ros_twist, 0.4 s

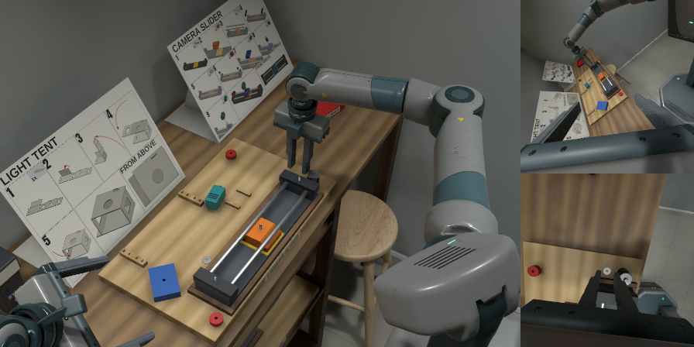R 506 -660 872, 0 0 -100, -99 10 0, 30. L 528 17 1153, -8 -78 -62, -81 41 -41, 128. Base. Camera 92 439 1983, 31 -65 -70, -90 -43 0

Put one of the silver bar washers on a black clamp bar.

right_twist: {linear: {x: -0.001, y: 0.000, z: -0.059}, angular: {x: 0.00, y: 0.00, z: 0.00}}
right_gripper: {position: 0.030}
left_twist: {linear: {x: 0.000, y: 0.000, z: 0.000}, angular: {x: 0.00, y: 0.00, z: 0.00}}
left_gripper: {position: 0.128}
cmd_vel: {linear: {x: 0.000, y: 0.000}, angular: {z: 0.000}}
